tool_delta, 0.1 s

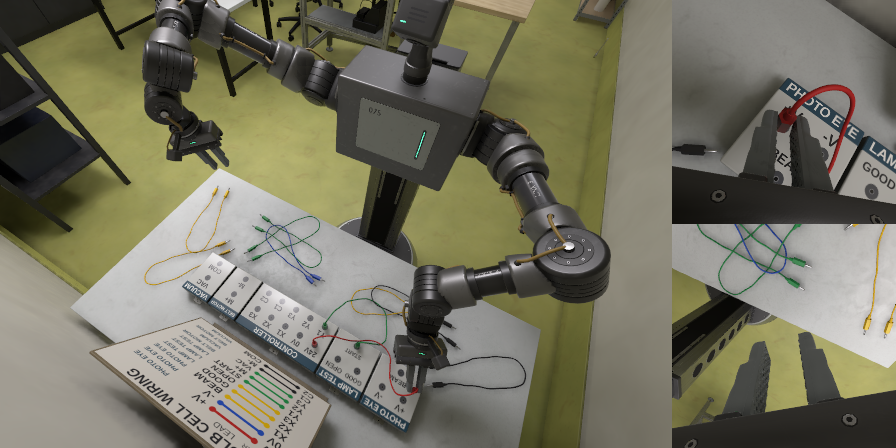R -303 614 581, 27 96 7, -96 27 -7, 26. L 210 806 56, -4 72 -69, -100 0 7, 13. Base. Camera 946, 2 84 53, 100 -3 0

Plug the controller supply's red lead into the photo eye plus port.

R500499500 L487509537499502500487 B500500500
